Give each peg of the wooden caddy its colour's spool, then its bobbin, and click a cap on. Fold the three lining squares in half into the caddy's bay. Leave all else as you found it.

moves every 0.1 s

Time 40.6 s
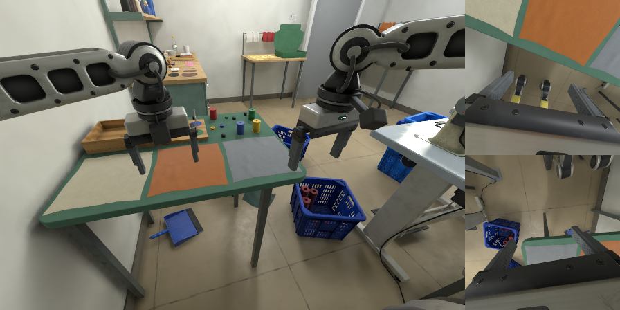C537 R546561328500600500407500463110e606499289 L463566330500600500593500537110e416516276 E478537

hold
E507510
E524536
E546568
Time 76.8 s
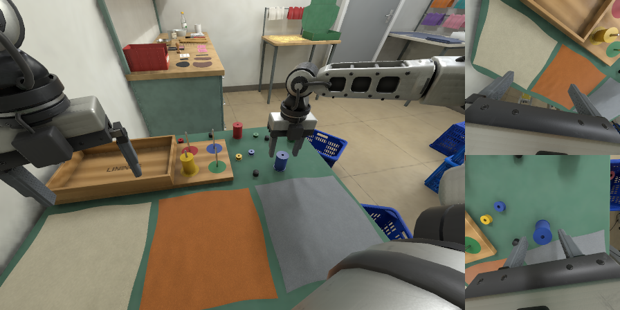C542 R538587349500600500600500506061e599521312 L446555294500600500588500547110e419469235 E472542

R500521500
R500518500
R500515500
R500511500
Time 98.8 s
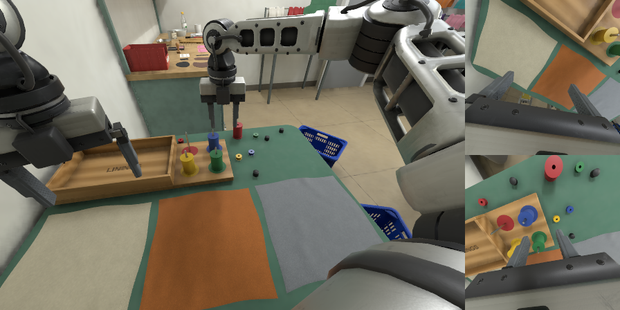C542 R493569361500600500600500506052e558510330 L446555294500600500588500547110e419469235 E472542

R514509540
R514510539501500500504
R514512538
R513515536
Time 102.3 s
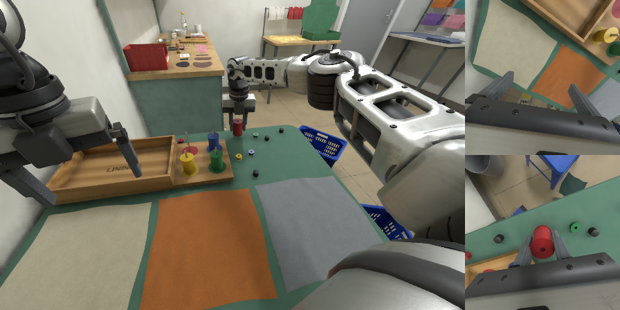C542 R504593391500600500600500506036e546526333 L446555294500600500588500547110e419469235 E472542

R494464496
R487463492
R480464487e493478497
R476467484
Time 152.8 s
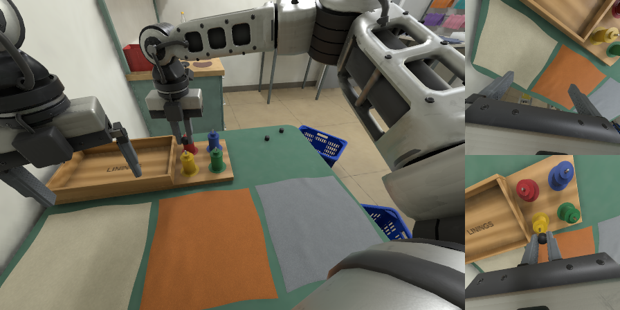C542 R468571342501600500600499507017e539506328 L446555294500600500588500547110e420469235 E472542

R494516500
R498512500
R500506500
R501502500
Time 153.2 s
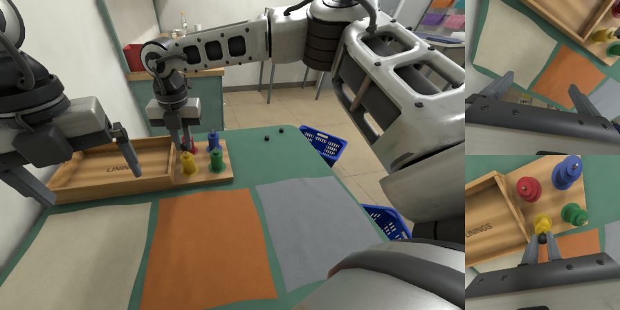C542 R467575342500600500600500507017e537508329 L446555294500600500588500547110e419469235 E472542

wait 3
R500500500
hold
R500501500
R500502500
R500503500
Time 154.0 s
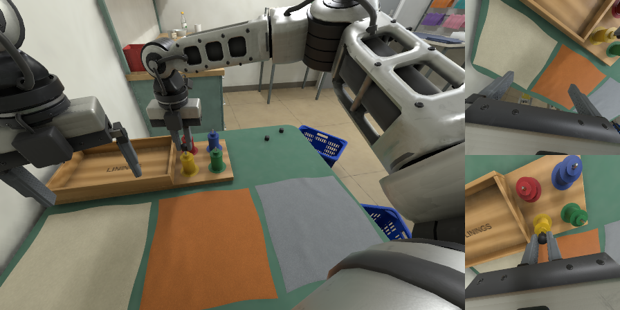C542 R467575342500600500600500507017e537508329 L446555294500600500588500547110e419469235 E472542

R500503500
R500503500
R500504500
R500504500
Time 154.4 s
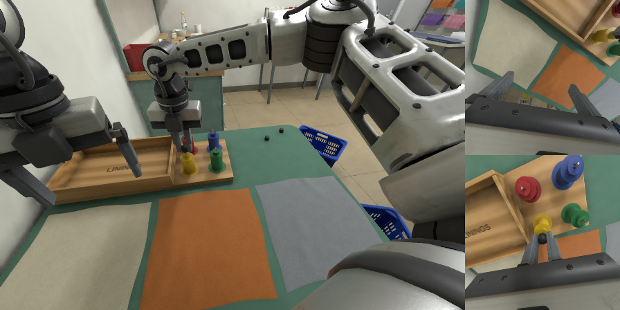C542 R467577342500600500600500507017e537509329 L446555294500600500588500547110e419469235 E472542

R500503500
R500503500
R500503500
R500503500
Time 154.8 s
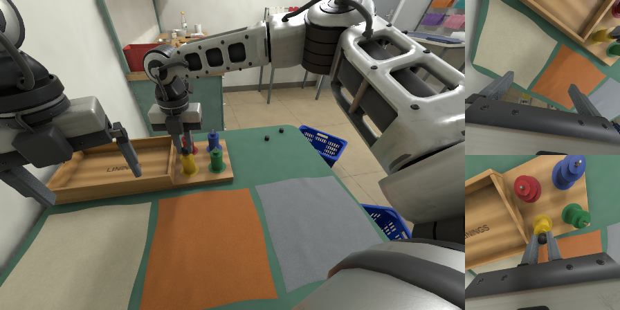C542 R467578342500600500600500507017e537510329 L446555294500600500588500547110e419469235 E472542

R500503500
R500503500
R500504500
hold
R500505500
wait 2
R500506500
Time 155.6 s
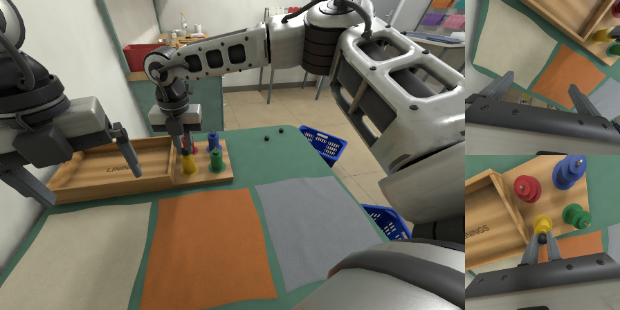C542 R467578342500600501600500507017e537510330 L446555294500600500588500547110e419469235 E472542

R500509500
R500510500
R500511500
hold
R500512500
hold
R500513500
hold
hold
R500512500
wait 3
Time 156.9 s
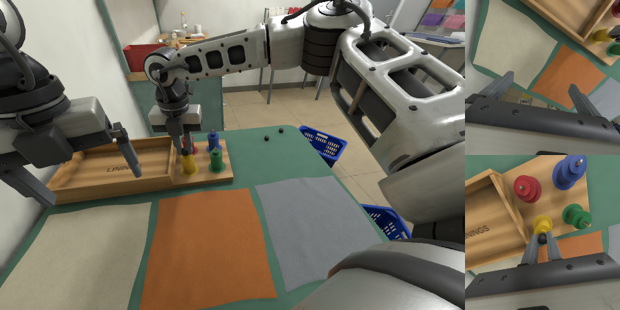C542 R467579342500600501600500507017e537510330 L446555294500600500588500547110e419469235 E472542

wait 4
R500505501
R500508500
R500506500
R500504500
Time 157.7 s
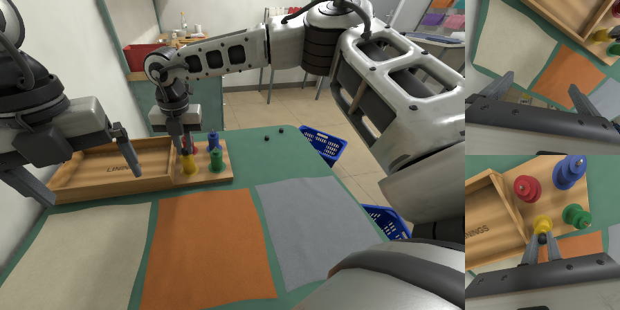C542 R467579342500600501600500507017e537510330 L446555294500600500588500547110e419469235 E472542

R500502500
R500501500
hold
hold
hold
hold
hold
R500500500
R500499500
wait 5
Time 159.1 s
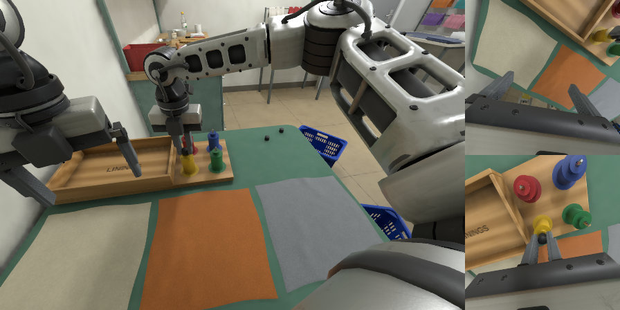C542 R467579342500600500600500507017e537510329 L446555294500600500588500547110e419469235 E472542

R500499500500500500515
R500499500500500500513
hold
hold
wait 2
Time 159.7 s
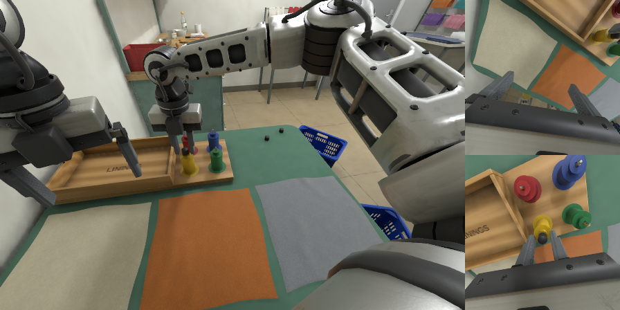C542 R467578342500600500600500507030e537510329 L446555294500600500588500547110e419469235 E472542

R500494500
R501487500
R504480502
R508477506
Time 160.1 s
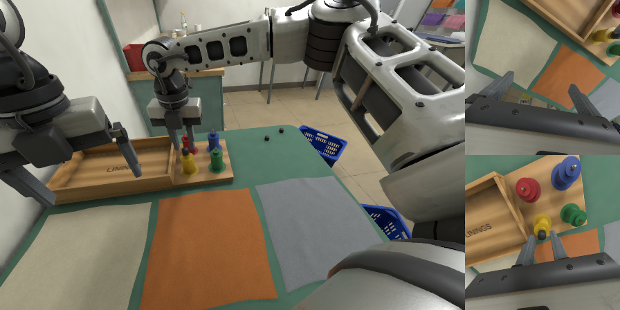C542 R468573342500600500600500507030e538508329 L446555294500600500588500547110e419469235 E472542

R519484513
R530493520
R536499524
R536500525
